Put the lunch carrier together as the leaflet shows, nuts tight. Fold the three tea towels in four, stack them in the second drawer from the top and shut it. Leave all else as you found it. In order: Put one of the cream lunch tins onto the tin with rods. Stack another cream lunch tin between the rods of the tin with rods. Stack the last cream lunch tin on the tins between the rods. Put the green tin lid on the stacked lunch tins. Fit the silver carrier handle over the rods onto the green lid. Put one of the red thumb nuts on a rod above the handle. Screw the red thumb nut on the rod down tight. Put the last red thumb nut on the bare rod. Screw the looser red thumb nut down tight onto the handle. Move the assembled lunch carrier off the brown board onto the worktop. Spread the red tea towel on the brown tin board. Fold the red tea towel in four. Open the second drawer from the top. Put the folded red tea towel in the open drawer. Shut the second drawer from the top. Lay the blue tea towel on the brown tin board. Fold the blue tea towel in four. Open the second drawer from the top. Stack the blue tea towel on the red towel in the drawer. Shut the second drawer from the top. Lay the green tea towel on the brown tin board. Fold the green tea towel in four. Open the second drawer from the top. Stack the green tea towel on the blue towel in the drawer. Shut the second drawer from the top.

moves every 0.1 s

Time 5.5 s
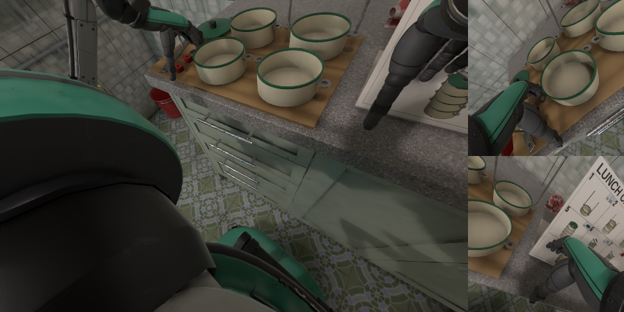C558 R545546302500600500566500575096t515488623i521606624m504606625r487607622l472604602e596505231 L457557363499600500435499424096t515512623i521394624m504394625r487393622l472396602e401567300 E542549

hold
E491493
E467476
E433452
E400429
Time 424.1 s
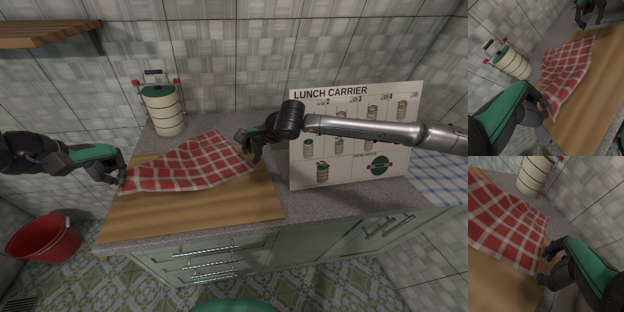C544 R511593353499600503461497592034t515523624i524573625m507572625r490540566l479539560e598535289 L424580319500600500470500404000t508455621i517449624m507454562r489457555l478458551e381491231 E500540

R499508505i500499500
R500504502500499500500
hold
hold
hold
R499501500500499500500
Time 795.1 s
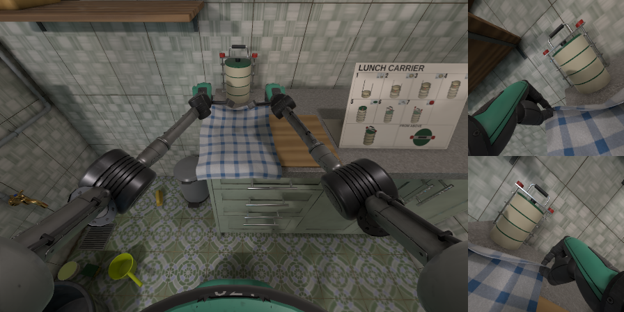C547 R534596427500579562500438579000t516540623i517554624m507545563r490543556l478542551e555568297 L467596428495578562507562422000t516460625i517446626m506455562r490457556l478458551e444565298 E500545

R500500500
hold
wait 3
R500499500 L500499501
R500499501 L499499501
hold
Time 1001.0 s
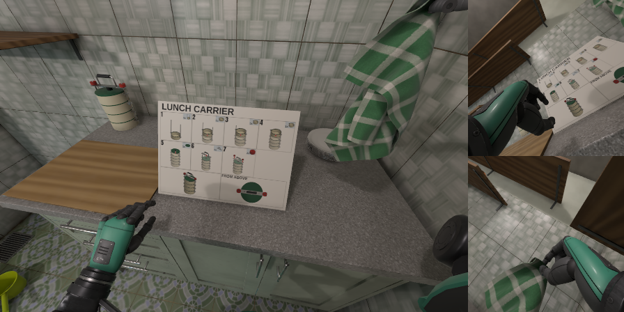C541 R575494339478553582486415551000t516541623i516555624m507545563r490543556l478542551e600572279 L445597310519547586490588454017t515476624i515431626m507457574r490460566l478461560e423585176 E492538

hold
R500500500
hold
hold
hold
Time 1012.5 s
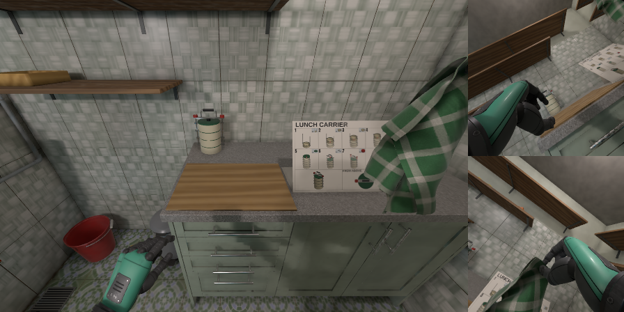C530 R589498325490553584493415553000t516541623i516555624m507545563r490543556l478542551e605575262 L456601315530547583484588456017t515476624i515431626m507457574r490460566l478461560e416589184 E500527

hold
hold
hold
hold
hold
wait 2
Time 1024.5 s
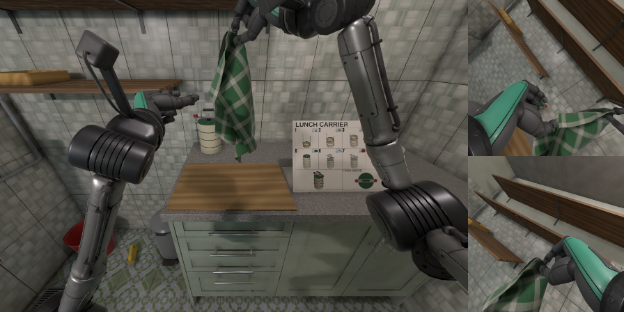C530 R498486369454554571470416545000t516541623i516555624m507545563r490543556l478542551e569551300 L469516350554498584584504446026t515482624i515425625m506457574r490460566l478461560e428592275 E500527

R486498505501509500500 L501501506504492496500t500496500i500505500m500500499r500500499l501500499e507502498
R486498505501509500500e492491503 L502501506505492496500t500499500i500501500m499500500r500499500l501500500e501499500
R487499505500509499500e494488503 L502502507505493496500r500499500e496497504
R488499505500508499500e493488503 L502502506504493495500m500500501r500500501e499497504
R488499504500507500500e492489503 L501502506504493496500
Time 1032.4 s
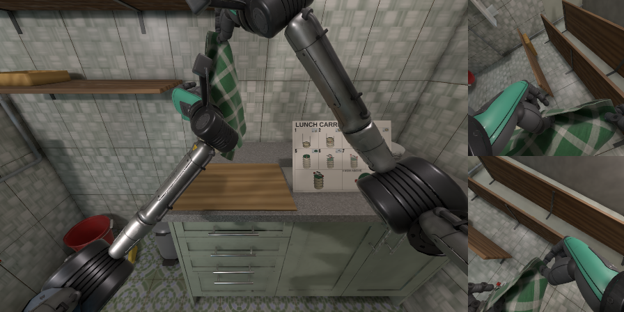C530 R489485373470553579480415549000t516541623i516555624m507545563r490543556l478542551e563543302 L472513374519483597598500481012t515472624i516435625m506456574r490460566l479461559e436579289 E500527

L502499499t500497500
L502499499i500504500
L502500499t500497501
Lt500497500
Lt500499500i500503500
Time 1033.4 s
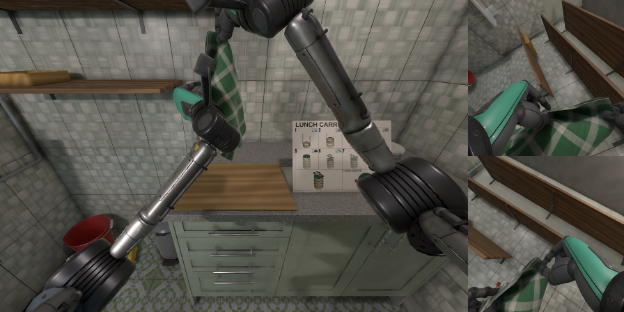C530 R489485373470553579480415549000t516541623i516555624m507545563r490543556l478542551e563543302 L473513374519483597598500481000t515464624i516446626m506456575r490460566l479461559e437579289 E500527

Lt500496500i500505500
Lt500495500i501505499
Lt500495500i501506498
Lt500494500
Lt501492498i501507498m500500499r500500499
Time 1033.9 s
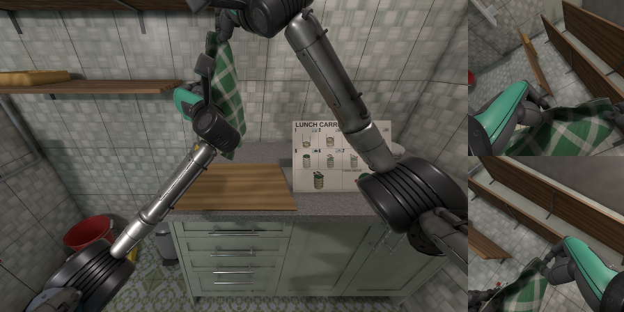C530 R489485373470553579480415549000t516541623i516555624m507545563r490543556l478542551e563543302 L473513374519483597598500481000t514464626i517450625m506456575r490460566l478461560e437579289 E500527

Lt502483495i503514495m500500497r500500497l501500498
Lt503476491i504520491
Lm500500497r500500497l501500497
Lm500500497r500500497l501500497
Lm500500497r500500497
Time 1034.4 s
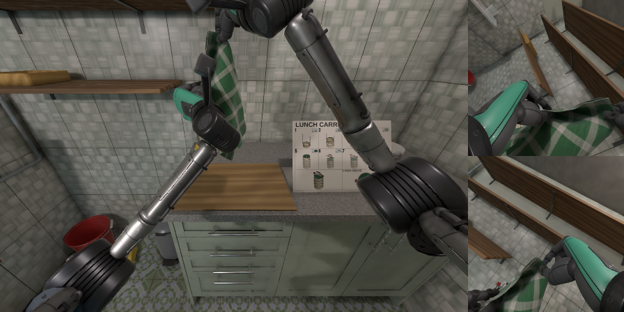C530 R489485373470553579480415549000t516541623i516555624m507545563r490543556l478542551e563543302 L473513374519483597598500481000t513462625i517449625m506456570r490460562l479461556e437579289 E500527

Lt504478492m500500497r500500497l500500498
Lm500500497r500500497l500500498
Lm500500497l500500498
Lm500500497r500499497l500499498
Lm500500497l500499498
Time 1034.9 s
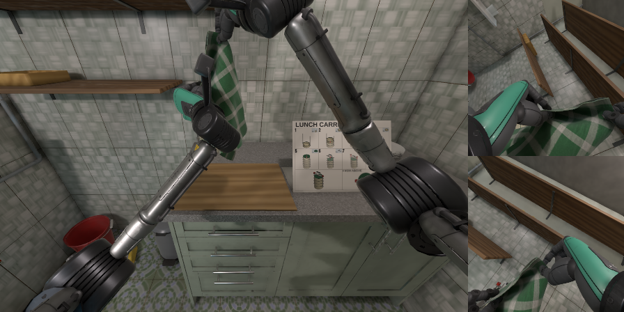C530 R489485373470553579480415549000t516541623i516555624m507545563r490543556l478542551e563543302 L473513374519483597598500481000t513462625i517449625m506456566r491460558l479460553e437579289 E500527

Lm500500497
Lm500499498r499499499l500499499
Ll500499499
Lm500499499r499499499
Lr500499499l500499499
Lr500498499
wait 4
L500499499500500501500
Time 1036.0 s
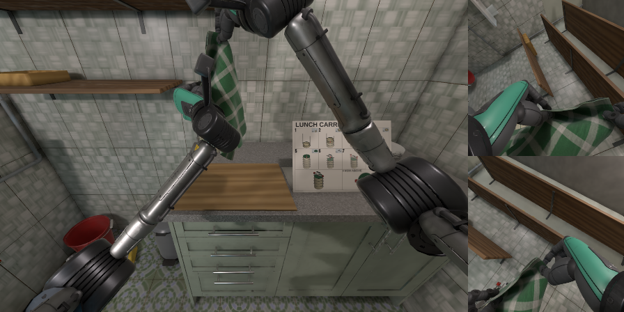C530 R489485373470553579480415549000t516541623i516555624m507545563r490543556l478542551e563543302 L473513374519483597598500481000t513462625i517449625m506455563r490457556l478458551e437579289 E500527

R500500500500499500500 L499497499500500503500
R500500500499498500500 L497494499500501506500e489495502
R500500499499498500500 L496491498500502509500e480491504
R500500499499497500500 L495489497500502511500e478490503
R499500499499496499500 L494488497500502513500
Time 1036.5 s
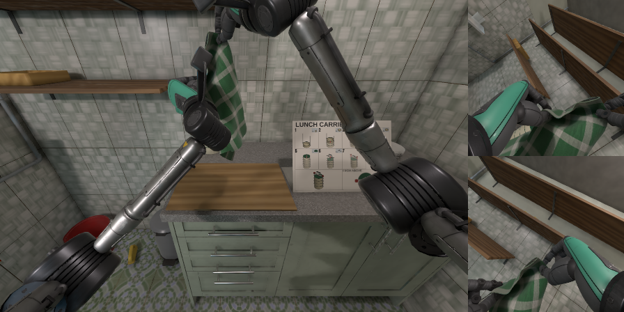C530 R489485373467554578478416550000t516541623i516555624m507545563r490543556l478542551e564543302 L472510373523486596597512479000t513462625i517449625m506455563r490457556l478458551e430576290 E500527

R500500499499495499500 L494487497500503514500
R500501498499495499500 L494487497500503514500
R500501498498494499500 L494487497501503514500
R499501499498493499500 L494487497501503513500
R499501499498493499500 L494487497500503513500
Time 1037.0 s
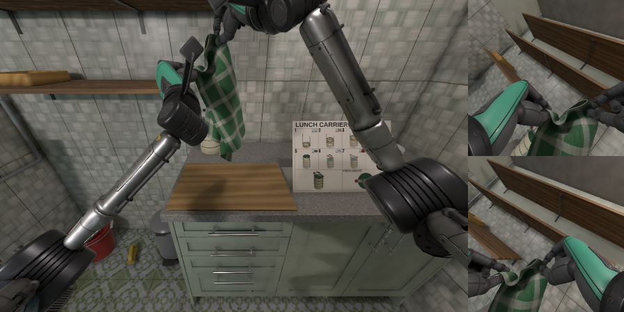C530 R488486372460557572471418549000t516541623i516555624m507545563r490543556l478542551e566543301 L469503372531493595589538473000t512462625i517449625m506455563r490457556l478458551e420572290 E500527

R500501499498493500500 L494486497500503514500e478487499
R500501498498493500500 L494486497500503514500e478486498
R499501498498493499500 L494487497500503514500e480487497
R499500498499494499500 L494487497500503514500e481487496
R500500499499494499500 L494487497501503514500e481486496
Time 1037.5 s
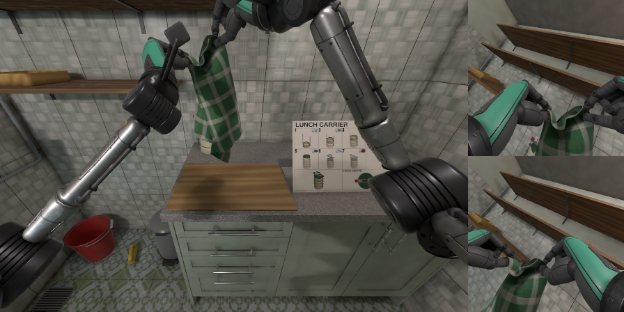C530 R488487371452560564464420548000t516541623i516555624m507545563r490543556l478542551e567542301 L465496370537503593574559469000t512462625i517449625m506455563r490457556l478458551e409565288 E500527

R500501499499495500500 L495486496501503514500e481486495
R500501499499496500500 L495487497500502513500e482485495
R500500499499496499500 L495488497500502512500
R500500499499497499500 L496490498500502510500
L497493498500502507500
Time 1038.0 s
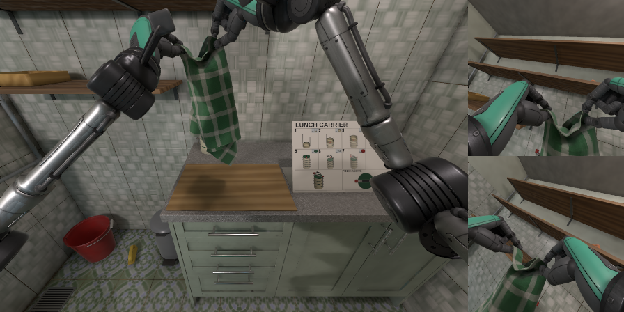C530 R488488370449561560460421546000t516541623i516555624m507545563r490543556l478542551e568542301 L463490369539511591558574466000t512461625i517450625m506455563r490457556l478458551e400558286 E500527

R500500500499499500500 L498496499500501504500
hold
hold
hold
hold
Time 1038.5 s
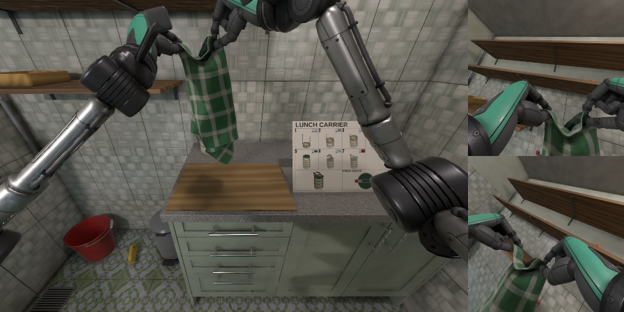C530 R488488370448562559459421547000t516541623i516555624m507545563r490543556l478542551e568542301 L463489369539512591557575466000t512461625i517450625m506455563r490457556l478458551e399557285 E500527

hold
hold
hold
hold
hold
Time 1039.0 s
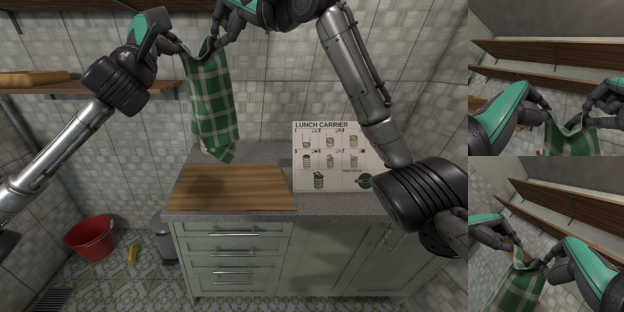C530 R488488370448562559459421547000t516541623i516555624m507545563r490543556l478542551e568542301 L463489369539512591557575466000t512461625i517450625m506455563r490457556l478458551e399557285 E500527

hold
hold
hold
hold
hold
hold
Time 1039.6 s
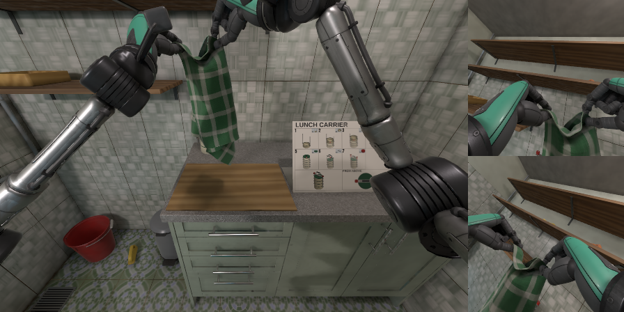C530 R488488370448562559459421547000t516541623i516555624m507545563r490543556l478542551e568542301 L463489369539512591557575466000t512461625i517450625m506455563r490457556l478458551e399557286 E500527

hold
hold
hold
hold
Rt500508497i501491497m500500502r500499502l500499501
Rt499498500i500501500m500499507r500499504l501498505
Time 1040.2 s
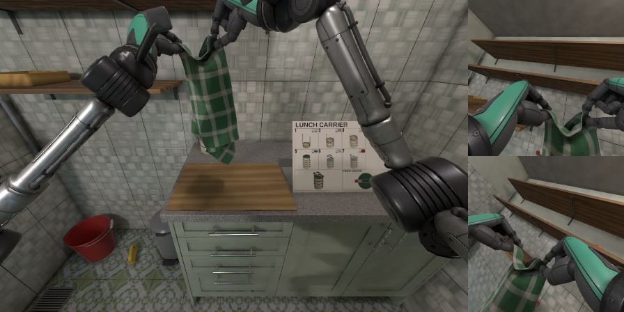C530 R488488370448562559459421547000t516540623i516555624m507545563r490542557l478541551e568542301 L463489369539512591557575466000t512461625i517450625m506455563r490457556l478458551e399557286 E500527

Rt499492501i499507501m500500507r500498508l500499506
Rt499491502i499508501m499499509l501498507
Rt499492502
Rt500495501i499504501r500500502
Rt500496500i499503500r500500502l500500501
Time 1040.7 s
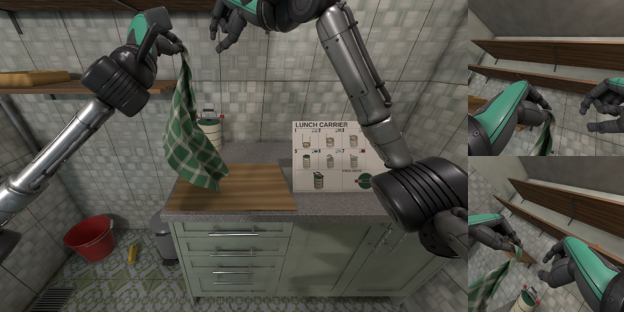C530 R488488370448562559459421547008t515530625i515563625m506543574r490540565l479539559e568542301 L463489369539512591557575466000t512461625i517450625m506455563r490457556l478458551e399557285 E500527

Rm500500501
Ri500502500
Rt500498500i500503500
Rt500497500i500504500
hold
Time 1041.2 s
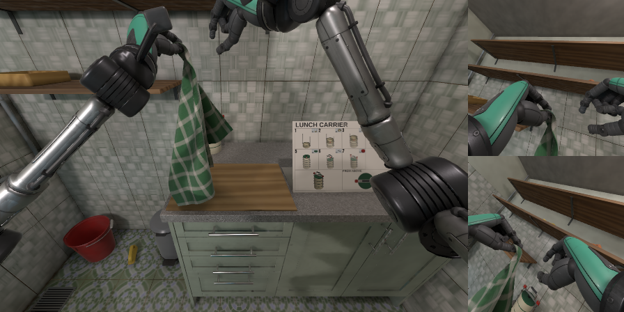C530 R488488370448562559459421547013t515527624i515567625m506544575r490540566l479539559e568542301 L463489369539512591557575466000t512461625i517450625m506455563r490457556l478458551e399557285 E500527

hold
R500500499t501497500i500503500 L500499500
R503500497 L500498500500500502500
R507500494501500500500t500497500 L500497499500501504500
R513501489501500501500i500502500 L500496499500501506500
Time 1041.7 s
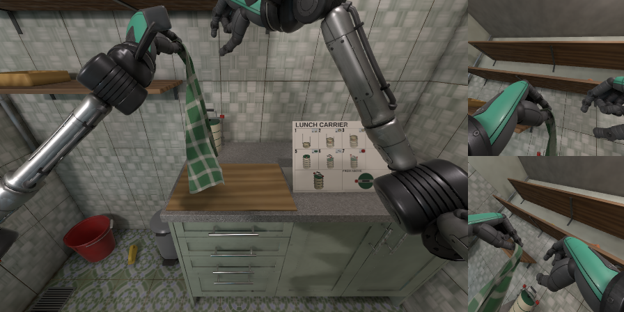C530 R490488369448561560459421546018t515523624i515570625m506544575r490540566l479539559e569543301 L462489369540514591553577465000t512461625i517450625m506455563r490457556l478458551e398556285 E500527

R519502484501500501500t500497500i500503500 L500494499500502509500
R524505481501500501500t500497500 L500493500500503512500
R525508479501500502500i499503500 L500492500500503514500
R520513483500501504500t500498500 L500492500500503514500
R514518489498502507500 L499491499500503514500
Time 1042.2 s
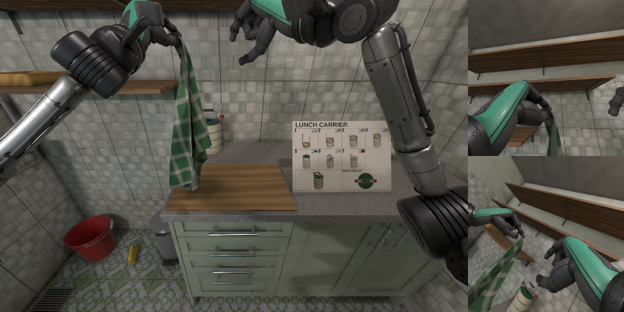C530 R501492360446558561464418545023t515520624i515574625m506544575r490540566l479539559e579551296 L462485369540523589533587463000t512461625i517450625m506455563r490457556l478458551e393550283 E500527

R508521494496503510500 L498492500500503514500
R504522496496504512500 L499492500500503515500
R504525497495505513500 L500492500500503515500
R504528496495505513500 L500491500501503514500
R504530496495505513500 L500491500501503514500
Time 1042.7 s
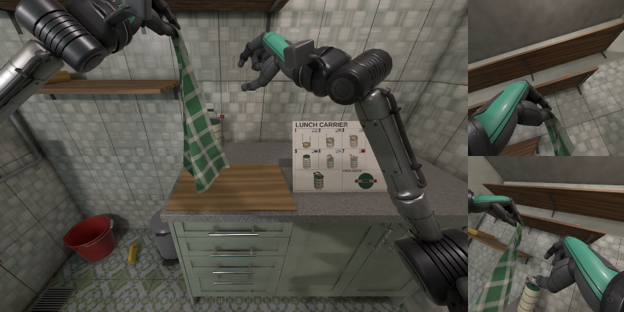C530 R503506357439549562488417554024t515520624i515574625m506544575r490540566l479539559e581568289 L462481369537533587506592462000t511461625i517450625m506455563r490457556l478458551e389540280 E500527

R505531496495505513500 L499492499500503514500e494480494
R504531496495505513500 L499492499500502512500e494482494
R504530496495505513500 L499493499500502510500
R504530496496505513500 L500495500500502508500
R504530496496505513500 L500496500500501505500
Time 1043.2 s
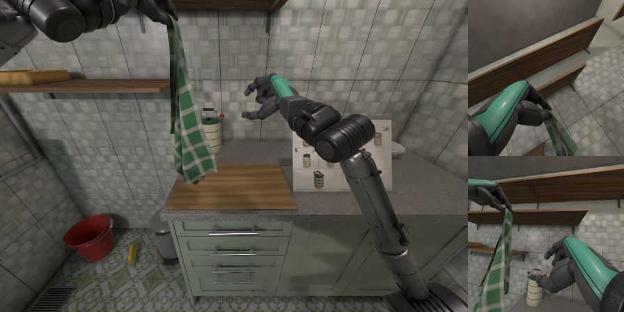C530 R506521355433538564513422561024t515520624i515574625m506544575r490540566l479539559e576587277 L461477369533540585487591462000t511461625i517450625m506455563r490457556l478458551e387531278 E500527

R504531496495505513500
R504530496495505513500
R503527497496505512500e481523468
R503523497496504510500e484517471
R502516498497503507500e490510480
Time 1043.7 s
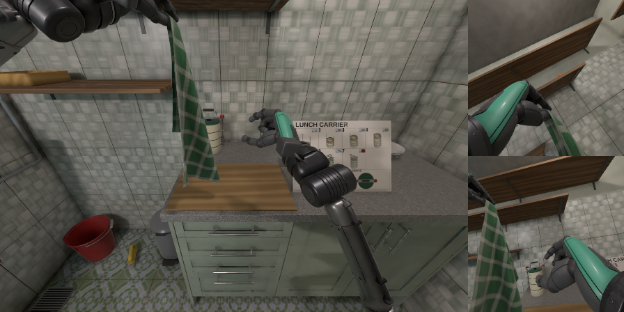C530 R508536353431529567534432565024t515520624i515574625m506544575r490540566l479539559e566602260 L461478369533541585486591462000t511460625i517450625m506455563r490457556l478458551e387531278 E500527

R501510499498502504500e497505489
R500505499e501502496
R500502500500500501500e501501499
R500500500
hold
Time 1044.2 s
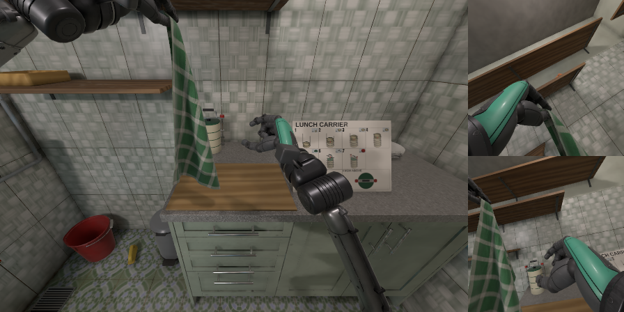C530 R508538353431527567537434565024t515520624i515574625m506544575r490540566l479539559e566603257 L461478369533541585486591462000t511460625i517450625m506455563r490457556l478458551e387531278 E500527

hold
hold
hold
hold
hold
